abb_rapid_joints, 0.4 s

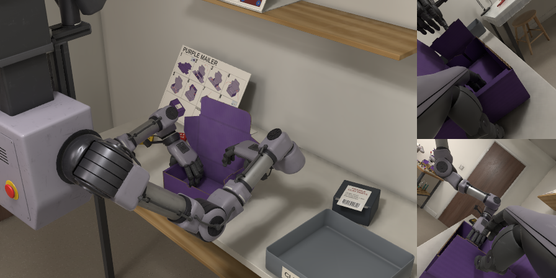R joints 39 10 76 81 -101 -68, 581 -130 922, 0 53 -85, -1 85 53, 39, tips 15 19 124, 23 74 125, 5 73 125, -13 74 122, -34 75 110. L joints 40 -7 61 34 -95 -82, 590 95 776, 3 -4 -100, 2 100 -4, 69, tips 17 -3 124, 24 -88 125, 5 -87 125, -14 -83 122, -35 -82 109. Torso joints 561. Base. Camera -556 -1067 1872, 64 58 -50, 67 -75 -2
T_ROB_R: MoveAbsJ [39.3,10.1,75.5,80.8,-101.1,-67.6], vmax, fine, tool0;
T_ROB_R: g_MoveTo 39.2;
T_ROB_R: Set_thumb [14.8,19.0,124.4];
T_ROB_R: Set_index [22.9,73.7,125.2];
T_ROB_R: Set_middle [5.0,72.8,124.9];
T_ROB_R: Set_ring [-13.2,74.3,121.9];
T_ROB_R: Set_little [-33.9,75.1,109.7];
T_ROB_L: MoveAbsJ [39.5,-7.1,60.6,33.7,-95.0,-82.4], vmax, fine, tool0;
T_ROB_L: g_MoveTo 69.3;
T_ROB_L: Set_thumb [17.2,-3.1,124.3];
T_ROB_L: Set_index [24.3,-88.2,125.3];
T_ROB_L: Set_middle [5.0,-86.6,125.0];
T_ROB_L: Set_ring [-14.0,-82.5,122.1];
T_ROB_L: Set_little [-35.4,-82.1,109.2];
Set_torso [560.9];
Set_base [0.0,0.0,0.0];

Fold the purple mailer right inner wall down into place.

T_ROB_R: MoveAbsJ [43.6,21.1,61.1,90.7,-105.0,-77.5], vmax, fine, tool0;
T_ROB_R: g_MoveTo 20.8;
T_ROB_R: Set_thumb [15.3,29.7,122.5];
T_ROB_R: Set_index [22.3,67.8,124.7];
T_ROB_R: Set_middle [5.0,69.2,124.4];
T_ROB_R: Set_ring [-13.4,71.1,122.0];
T_ROB_R: Set_little [-33.0,72.6,109.7];
T_ROB_L: MoveAbsJ [38.8,-7.4,59.7,32.6,-94.3,-83.2], vmax, fine, tool0;
T_ROB_L: g_MoveTo 68.6;
T_ROB_L: Set_thumb [14.9,-3.8,124.4];
T_ROB_L: Set_index [24.4,-85.6,125.2];
T_ROB_L: Set_middle [5.0,-87.2,124.8];
T_ROB_L: Set_ring [-14.3,-82.3,122.1];
T_ROB_L: Set_little [-35.2,-82.2,109.1];
Set_torso [560.1];
